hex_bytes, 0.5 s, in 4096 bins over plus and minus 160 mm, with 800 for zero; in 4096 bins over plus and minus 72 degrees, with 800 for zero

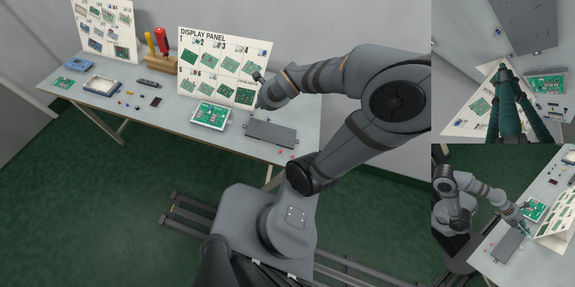R 200 540 480, 0 87 49, -12 49 -86, 14. Base. Camera 636, 0 88 47, 100 0 0

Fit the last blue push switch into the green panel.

3CD7F882C7F176E2B4EAB800800800
